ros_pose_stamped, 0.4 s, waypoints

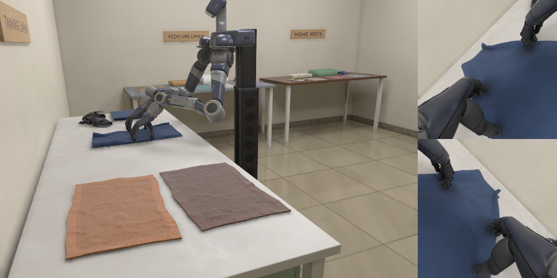R 546 -33 817, 1 0 -100, 95 32 1, 81, tips 15 -1 124, 21 94 126, 4 95 125, -12 95 122, -28 96 107. L 516 169 818, 1 0 -100, -100 3 -1, 80, tips 15 1 125, 21 -94 126, 4 -94 125, -12 -95 121, -28 -96 107. Base. Camera 509 1891 1301, -19 -94 -28, -98 21 -3
right_pose: {position: {x: 0.5456, y: -0.0326, z: 0.8174}, orientation: {x: 0.585, y: 0.811, z: 0.002, w: 0.002}}
right_gripper: {position: 0.0806}
right_thumb: {thumb_x: 0.0148, thumb_y: -0.0011, thumb_z: 0.1243}
right_index: {index_x: 0.0212, index_y: 0.0944, index_z: 0.1255}
right_middle: {middle_x: 0.0037, middle_y: 0.0946, middle_z: 0.1250}
right_ring: {ring_x: -0.0125, ring_y: 0.0945, ring_z: 0.1218}
right_little: {little_x: -0.0279, little_y: 0.0957, little_z: 0.1067}
left_pose: {position: {x: 0.5155, y: 0.1687, z: 0.8177}, orientation: {x: -0.697, y: 0.717, z: -0.003, w: 0.001}}
left_gripper: {position: 0.0804}
left_thumb: {thumb_x: 0.0146, thumb_y: 0.0009, thumb_z: 0.1246}
left_index: {index_x: 0.0211, index_y: -0.0945, index_z: 0.1256}
left_middle: {middle_x: 0.0040, middle_y: -0.0945, middle_z: 0.1249}
left_ring: {ring_x: -0.0124, ring_y: -0.0950, ring_z: 0.1214}
left_little: {little_x: -0.0279, little_y: -0.0957, little_z: 0.1067}
base: {forward: 0.0000, left: 0.0000, turn_left: 0.000}

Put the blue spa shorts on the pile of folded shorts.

right_pose: {position: {x: 0.5455, y: -0.0322, z: 0.8126}, orientation: {x: 0.585, y: 0.811, z: 0.000, w: -0.001}}
right_gripper: {position: 0.0801}
right_thumb: {thumb_x: 0.0150, thumb_y: -0.0007, thumb_z: 0.1244}
right_middle: {middle_x: 0.0038, middle_y: 0.0942, middle_z: 0.1252}
right_ring: {ring_x: -0.0124, ring_y: 0.0947, ring_z: 0.1218}
right_little: {little_x: -0.0278, little_y: 0.0958, little_z: 0.1070}
left_pose: {position: {x: 0.5153, y: 0.1691, z: 0.8141}, orientation: {x: -0.697, y: 0.717, z: -0.002, w: -0.001}}
left_gripper: {position: 0.0731}
left_thumb: {thumb_x: 0.0148, thumb_y: -0.0054, thumb_z: 0.1253}
left_index: {index_x: 0.0211, index_y: -0.0910, index_z: 0.1256}
left_middle: {middle_x: 0.0041, middle_y: -0.0918, middle_z: 0.1254}
left_ring: {ring_x: -0.0124, ring_y: -0.0888, ring_z: 0.1214}
left_little: {little_x: -0.0279, little_y: -0.0907, little_z: 0.1087}
base: {forward: 0.0000, left: 0.0001, turn_left: 0.000}
